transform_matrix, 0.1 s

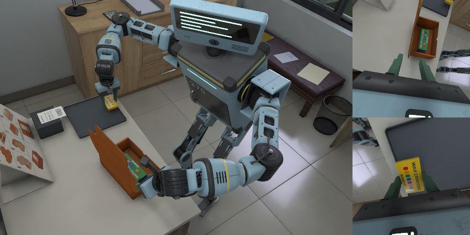R 400 -379 62, -1 0 -100, 99 -17 -1, 54. L 624 193 227, 1 -64 -77, -100 -1 0, 44. Base. Camera 955 610 1081, -52 -48 -71, -73 68 8
right matrix: 0.172 0.985 -0.007 0.400 0.985 -0.172 0.004 -0.379 0.002 -0.008 -1.000 0.062; gripper: 0.054
left matrix: 0.004 -1.000 0.007 0.624 -0.768 -0.007 -0.640 0.193 0.640 -0.003 -0.768 0.227; gripper: 0.044
base: 0.000 0.000 0.000

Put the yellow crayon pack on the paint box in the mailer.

right matrix: 0.167 0.986 -0.008 0.406 0.986 -0.167 0.003 -0.375 0.002 -0.008 -1.000 0.064; gripper: 0.052
left matrix: 0.004 -1.000 0.007 0.624 -0.768 -0.007 -0.640 0.193 0.640 -0.002 -0.768 0.227
